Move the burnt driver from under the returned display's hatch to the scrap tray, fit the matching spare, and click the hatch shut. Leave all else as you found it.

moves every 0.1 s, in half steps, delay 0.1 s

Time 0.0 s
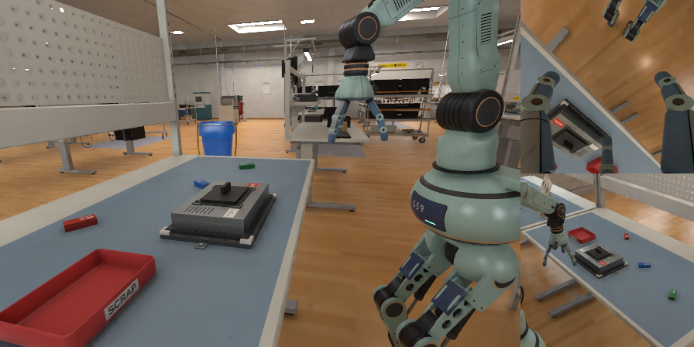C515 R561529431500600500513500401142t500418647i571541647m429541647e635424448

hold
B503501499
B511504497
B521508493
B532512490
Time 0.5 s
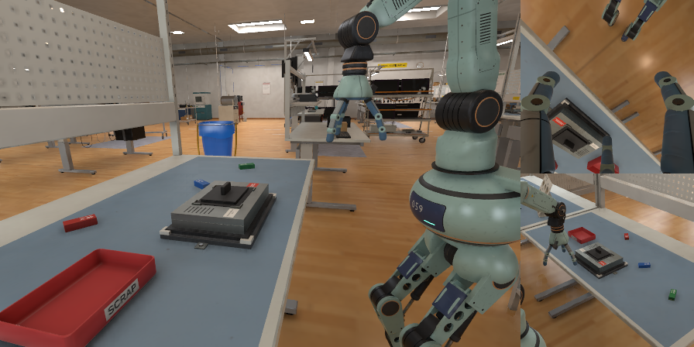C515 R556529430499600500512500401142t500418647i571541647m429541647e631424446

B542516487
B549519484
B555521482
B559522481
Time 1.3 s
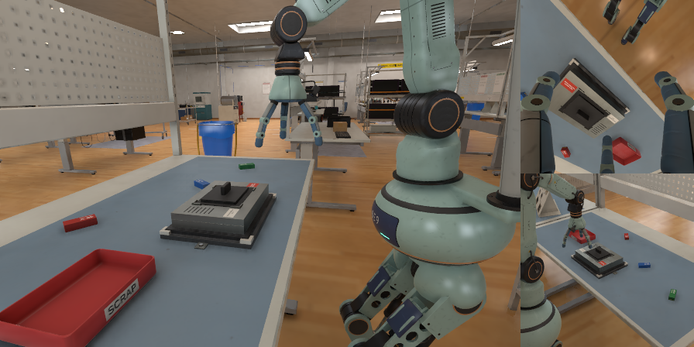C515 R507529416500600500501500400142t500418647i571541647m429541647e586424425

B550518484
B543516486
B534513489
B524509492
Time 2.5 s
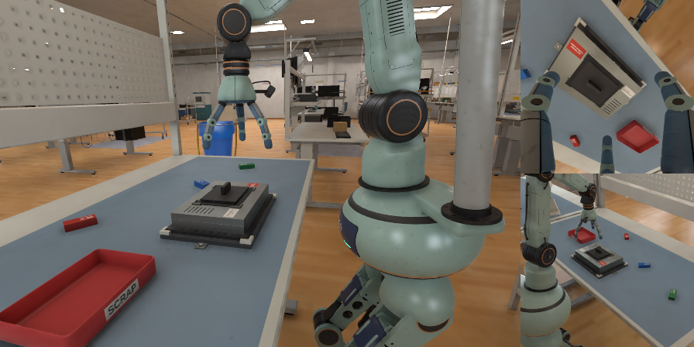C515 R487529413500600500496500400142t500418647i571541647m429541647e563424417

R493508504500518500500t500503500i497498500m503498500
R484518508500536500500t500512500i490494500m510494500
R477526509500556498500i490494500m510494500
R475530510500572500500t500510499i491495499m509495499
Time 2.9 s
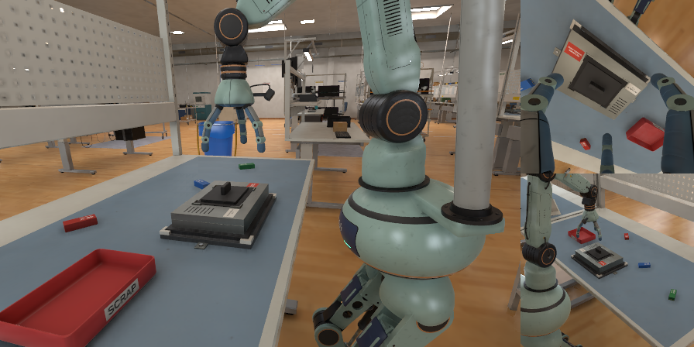C515 R483533414501600500465500406124t500430647i561535647m439535647e558425417

R477528511500578500500t500506500i491495500m509495500
R479528509500582500500t500505500i490495500m510495500
R482526508502582500500t500505500i490494500m510494500
R484526508502582500500t500507500i490494500m510494500
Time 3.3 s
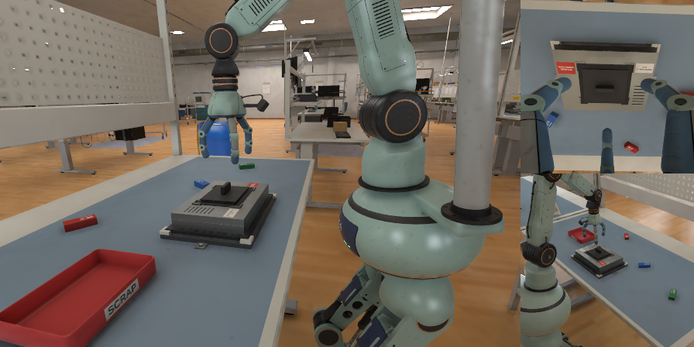C515 R479538416501600500422500438104t500436647i550529647m450529647e551427417

R484524508500582502500t500508500i490494500m510494500
R486524507500582502500t500508500i490494500m510494500
R488524505500578500500t500508500i491495500m509495500
R489526503500574500500t500509500i496498500m504498500
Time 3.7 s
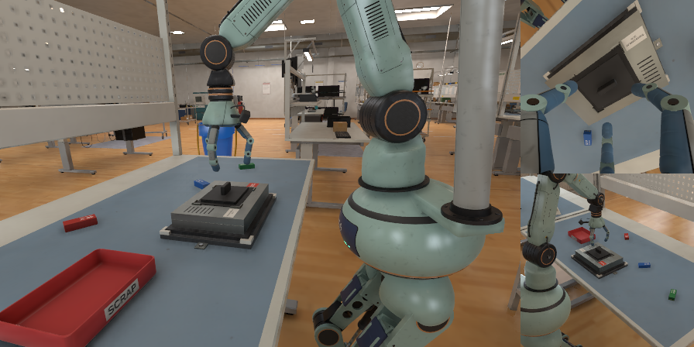C515 R476544418500600500400500500077t500448647i538522647m462522647e545429418

R491534504502556500500t500509500i497498500m503498500
R493540504502536500500i499499500m501499500
R496530501500518500500t500508499i487492497m513492497
R498514500t500504500i499500500m501500500
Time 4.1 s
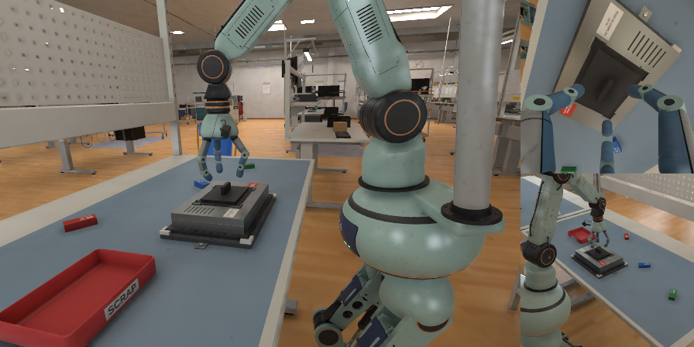C515 R474551418501600500403500524065t500456647i534519646m466519646e540432418

Rt500511498i489494497m511494497
Rt500501500i505503501m495503501
hold
Rt500496501
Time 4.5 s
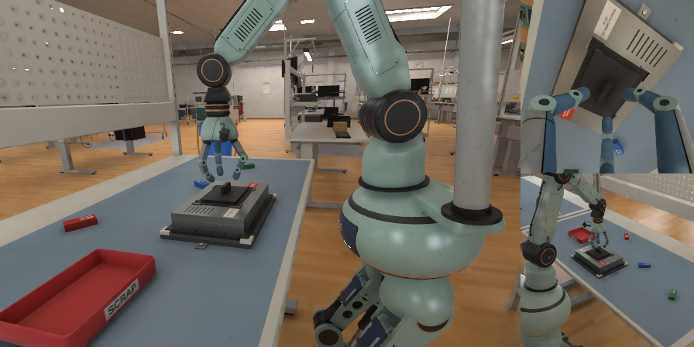C515 R474551418500600500403500524060t500461646i532519646m468519646e539432418

R501502502t500504500i496498500m504498500
R505510503500500502500t500504500i496498500m504498500
R509518504t500505500i496498500m504498500
R507524504t500504500i496498500m504498500
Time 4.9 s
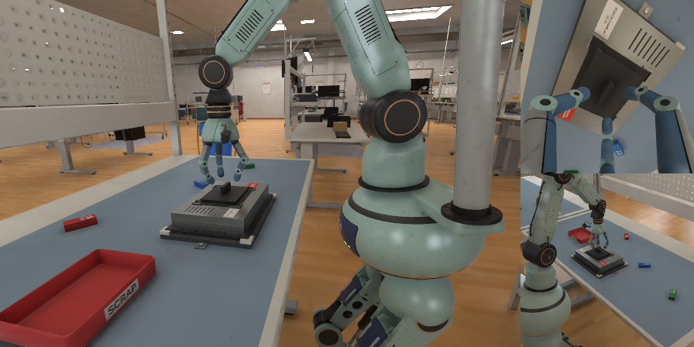C515 R476554419500600500403500524054t500465646i530518646m470518646e539432418

R503530503t500504500i496498500m504498500
R500528500t500504500i496497500m504497500
R500522500t500504500i496497500m504497500
R500512500t500504500i496498500m504498500
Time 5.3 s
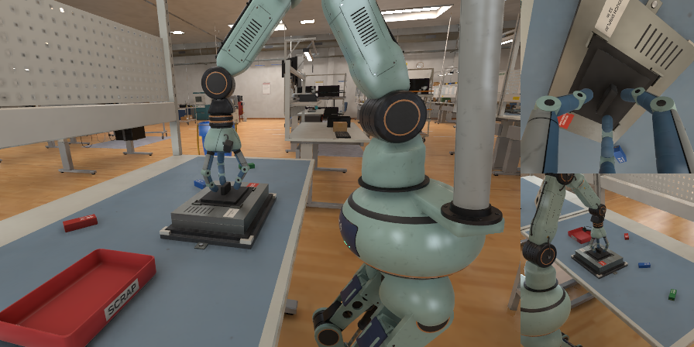C515 R476560419500600500403500524043t500470646i525514646m475514646e536434418

Rt500504500i496498500m504498500
R500500500t500504500i496498500m504498500
Rt500504500i496498500m504498500
Rt500504500i496498500m504498500
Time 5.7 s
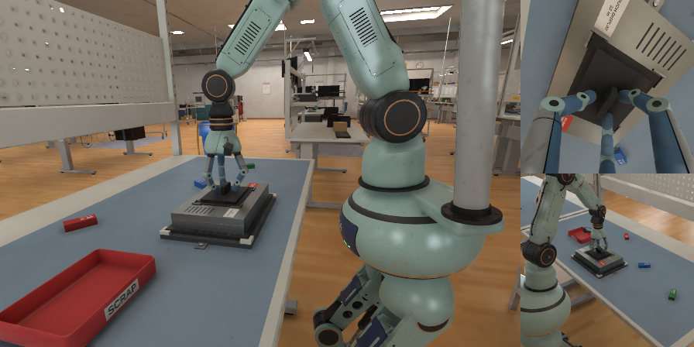C515 R476560419500600500403500524034t500474646i521512647m479512647e535434418

Rt500504500i496498500m504498500
Rt500504500i496497500m504497500
Rt500504500i496497500m504497500
Rt500504500i496497500m504497500
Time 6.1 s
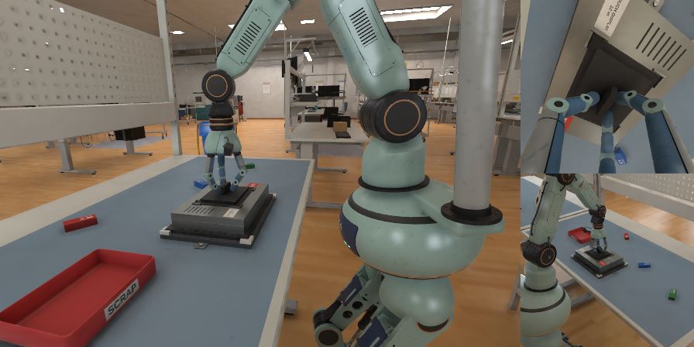C515 R476560419500600500403500524024t500479646i517510647m483510647e535434418

Rt500504500i495497500m505497500
Rt500504501i495497500m500500499
Rt500504500i495497499m499500499
Rt500499500i494496499
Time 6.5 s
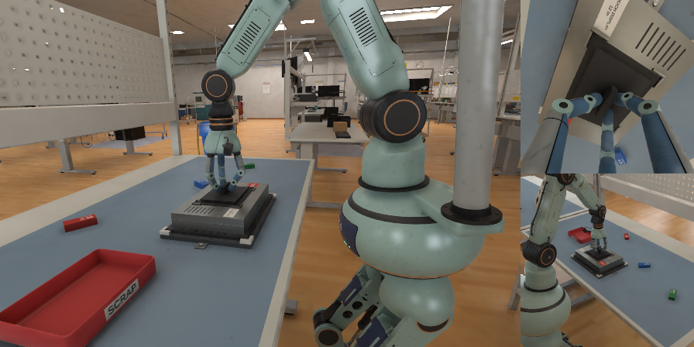C515 R476560419500600500403500524018t500484647i513509648m484509646e535434418

Ri494496499
Ri494495499
Ri493495499
Ri493494498
Rt500507497i489492493m508496496
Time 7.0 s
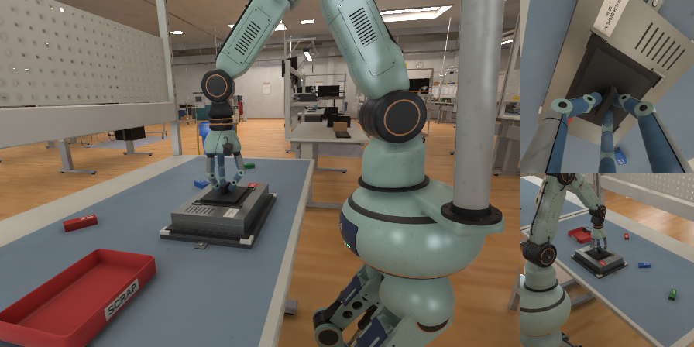C515 R475560419499600500403499524017t500482647i509508649m484509646e535434418

Rt500520489i474483479m523487485
Rt500530481i464477463m534480472
Rt500532478i467475463m530480473
Rm528480475
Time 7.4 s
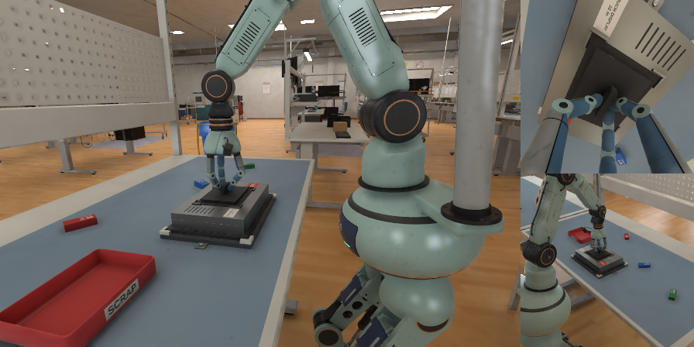C515 R475560419499600500403500524005t500485645i503506645m493507643e535434418

R502496500i469475465m529481473
R502494500m529481472
R502490500
R502484500
R501480502
R503472513
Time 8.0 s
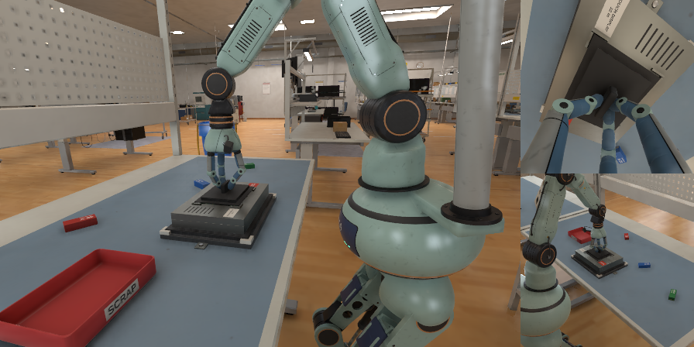C515 R476558419499600500403499524005t500485645i503506645m493507642e537433418

R509466531
R518472568
R528484602i470474465
R533494617
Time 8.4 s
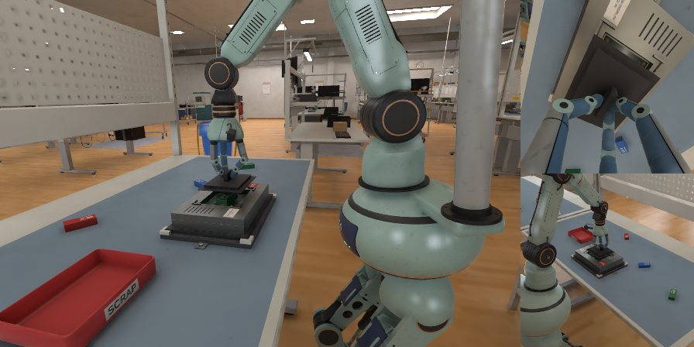C515 R479552430499600500403499524005t500485645i503506645m493507642e543430422

R534500622
R534500622
R534500622
R535500624
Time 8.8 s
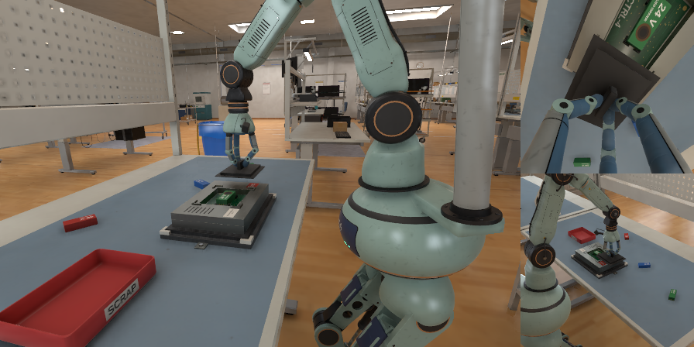C515 R486551456499600499403499524005t500485645i503506645m493507642e544431429

R534504620t499531478i471473466
R529524606
R522548584
R513570555
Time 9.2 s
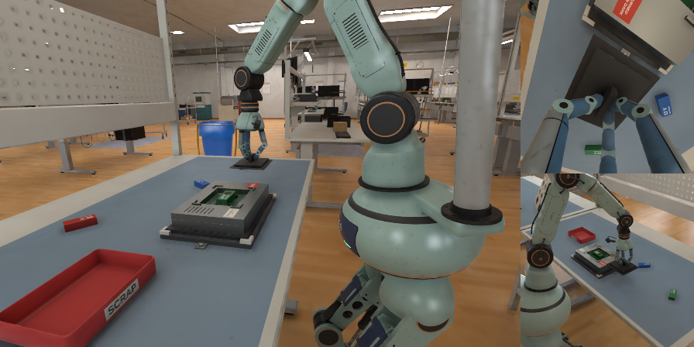C515 R493555480499600499403500524005t500485645i503506645m493507642e540434440

R507582529
R503576511
R501562502
R500540500
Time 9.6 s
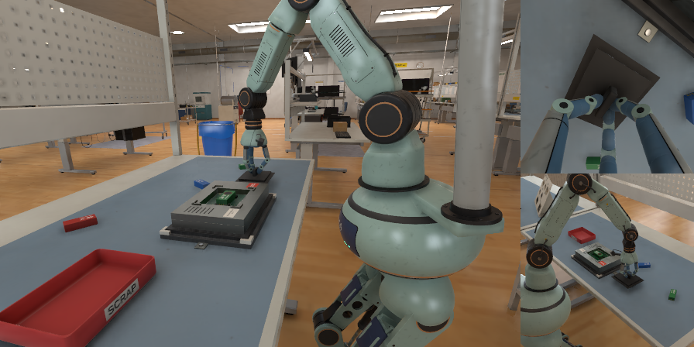C515 R494571486500600500403500524005t500485645i503506645m493507642e532442448

R500520498t499532478i472472467
hold
R502502500
hold
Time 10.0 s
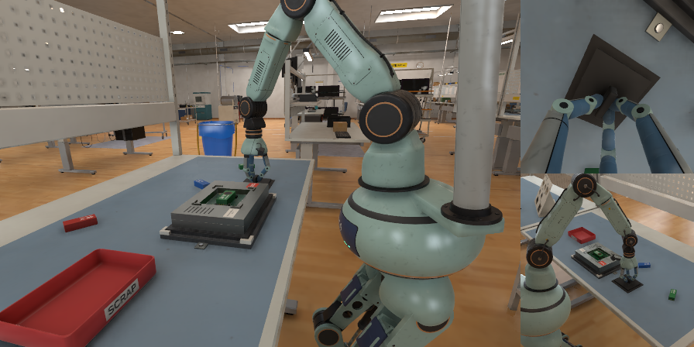C515 R494575486500600500403500524005t500485645i503506645m493507642e531443449

hold
R500500500t499525484i475479475m522485480
R500498500t500509496i492491494m508494495
Rt500499500i501500500m499500500
Rt500497500i503501500m498502500
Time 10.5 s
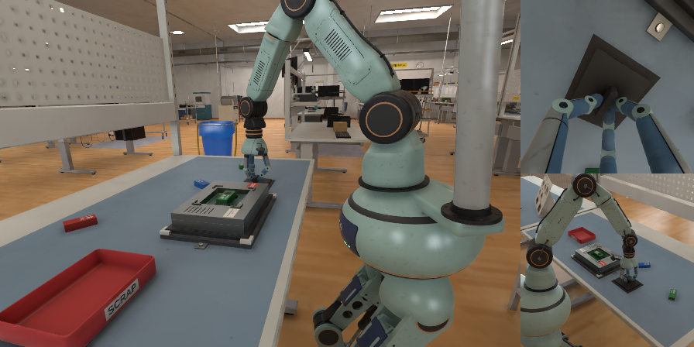C515 R494574486500600500403500524008t500483646i504507646m492507643e531443449

Rt500496500i504502500m496502500
R500494500t500483500i521510500m484508502
R500472500t500478500i527512500m481509503
R499448496t500487500i521509500m483508503
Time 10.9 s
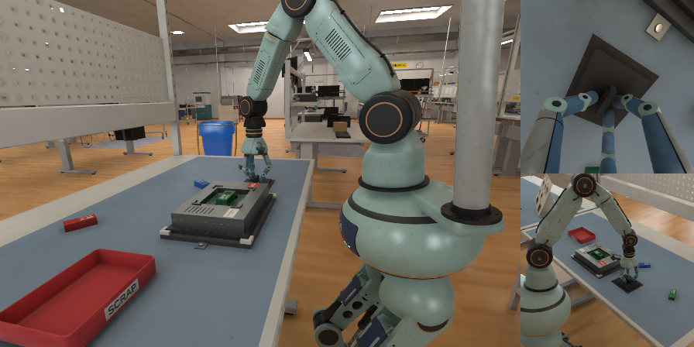C515 R494570486500600500403499524047t500464646i525516646m477515645e533441448

R492424475500504500500t500497500i510504500
R486414449500510500500m495502501
R478438416500520500500
R471468392498528500500i501499500
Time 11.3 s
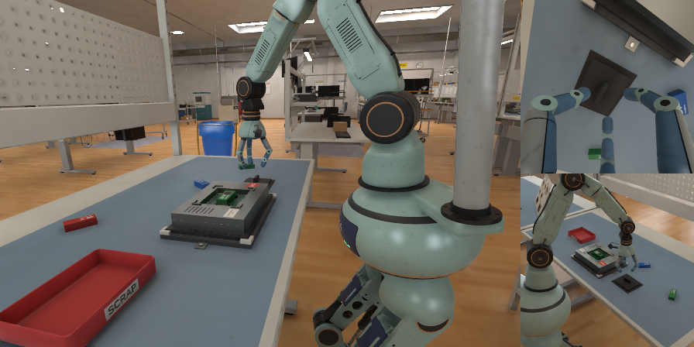C515 R490556472499600501406499535055t500464646i530519646m470518647e541433436

R468488379498530500500m499500500
R469498377498530500500
R469502377498530500500
R468502379498528500500
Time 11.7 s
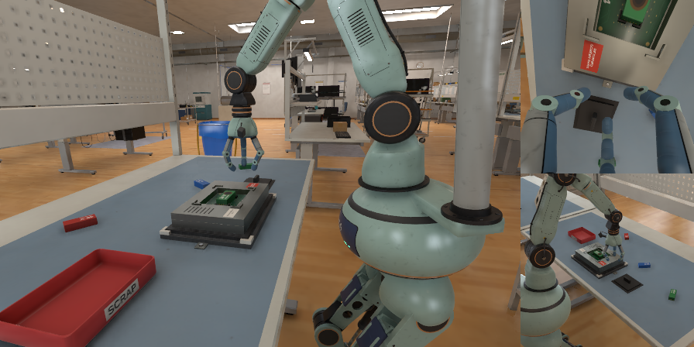C515 R484555446500600501416499555056t500464646i531518646m469518647e542431426

R468504379498526500500
R470510387498524501500
R478522414498520501500
R488530450498514501500
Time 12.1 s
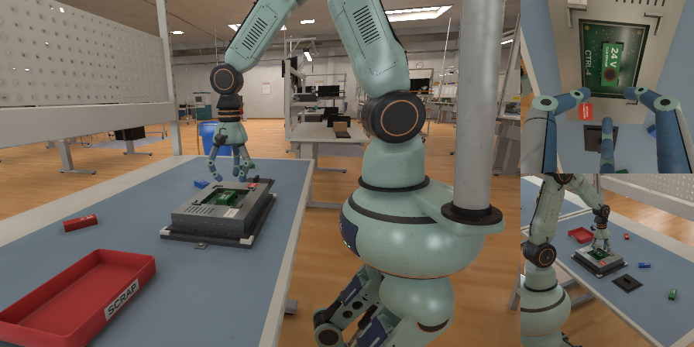C515 R479558425500600501426499567056t500464646i531518646m469518647e539432420

R493524478498508500500
R498512493
R500506498
hold
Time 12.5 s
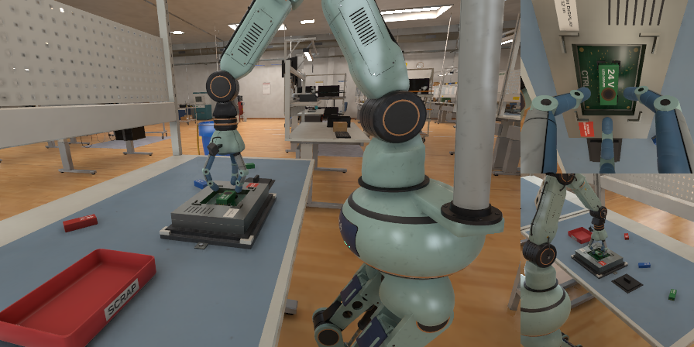C515 R478560423500600500428500569056t500464646i531518646m469518647e536433419

hold
hold
R500512500500502502500t500504500i496498500m504497500
R502522500
R502528500t500504500i496498500m504498500
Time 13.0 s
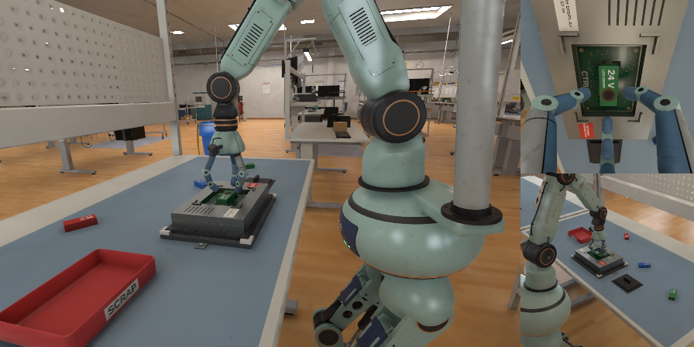C515 R478562423499600500428499570052t500466646i530517646m471517647e535434420

R500526500t500504500i496498500m504498500
R500516500t500504500i496498500m504498500
Rt500504500i496498500m504498500
Rt500504500i496498500m504498500
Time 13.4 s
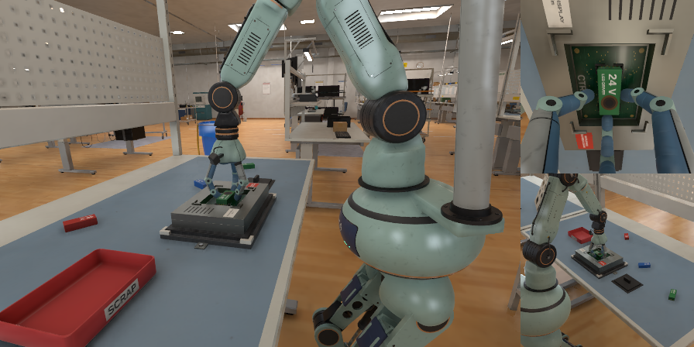C515 R478566423499600500428499570041t500471646i525514646m476514646e532436420

Rt500504500i501500500m504498500
Rt500504500m504498500
Rt500504500m504498500
Rt500504500m504498500
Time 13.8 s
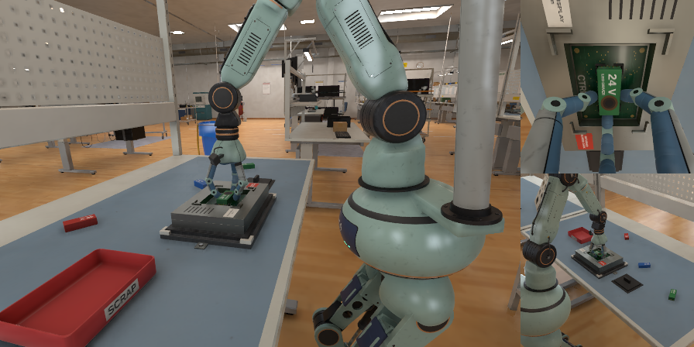C515 R478566423499600500428499570034t500477646i526515647m481512647e532436420

Rt500504500m499500500
Rt500499500m501499500
Rt500502499i495497499m505496498
R500496500t500504498i492496497m509495496
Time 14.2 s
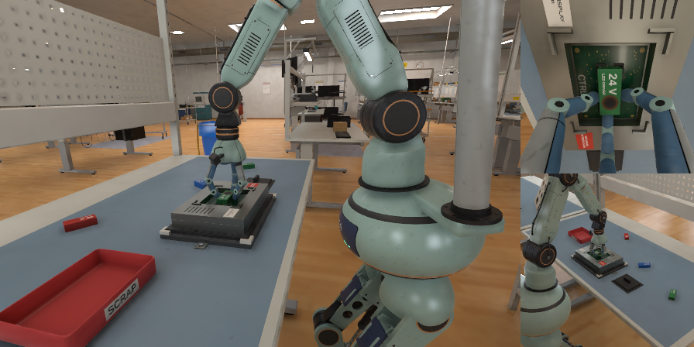C515 R478566423499600500428499570033t500478646i526515646m481511647e532436420

R498474500t500503499i495497499m505496498
R496450493t500503499
R478440464m503499499
R460448430i496497498
